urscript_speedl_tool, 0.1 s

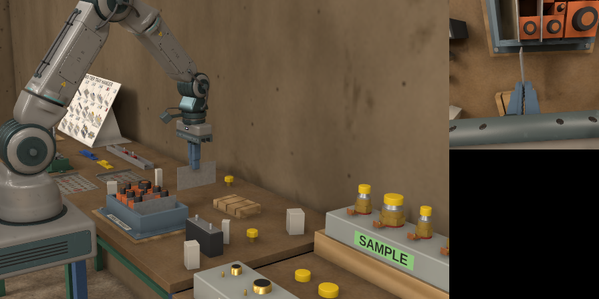R -81 476 1629, 0 100 0, -60 0 80, 2. Base. Camera 629, 0 26 97, 100 -1 0

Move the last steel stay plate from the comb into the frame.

speedl(in_tool([0.192, 0.122, -0.066, -0.02, 0.03, 0.07]), a=5)
rq_move(254)
set_base([0.000, 0.000, 0.00])
